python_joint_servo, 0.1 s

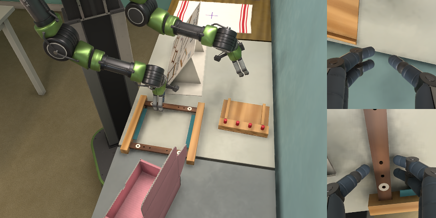R joints -63 7 64 40 -72 84, 209 164 24, 3 -3 -100, 83 -55 4, 37, tips 0 -27 145, 12 27 147, -12 26 146. L joints 45 -16 103 -44 -82 -53, 258 532 132, 22 40 -89, -92 39 -5, 21, tips 0 20 145, 12 -19 147, -12 -18 147. Torso joints 820. Base. Camera 1054 -60 1008, -63 17 -76, 34 94 -6
right.servo_j([-1.097, 0.122, 1.125, 0.694, -1.255, 1.458])
right.gripper.move(0.037)
right.move_thumb(0.000, -0.027, 0.145)
right.move_index(0.012, 0.027, 0.147)
right.move_middle(-0.012, 0.026, 0.146)
left.servo_j([0.787, -0.280, 1.795, -0.774, -1.427, -0.925])
left.gripper.move(0.021)
left.move_thumb(0.000, 0.020, 0.145)
left.move_index(0.012, -0.019, 0.147)
left.move_middle(-0.012, -0.018, 0.147)
torso.move(0.820)
base.move(0.000, 0.000, 0.000)

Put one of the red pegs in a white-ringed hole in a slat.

right.servo_j([-1.092, 0.070, 1.262, 0.686, -1.306, 1.495])
right.gripper.move(0.040)
right.move_thumb(0.000, -0.029, 0.145)
right.move_index(0.012, 0.028, 0.147)
right.move_middle(-0.012, 0.028, 0.146)
left.servo_j([0.738, -0.227, 1.743, -0.768, -1.466, -0.956])
left.gripper.move(0.022)
left.move_middle(-0.012, -0.019, 0.147)
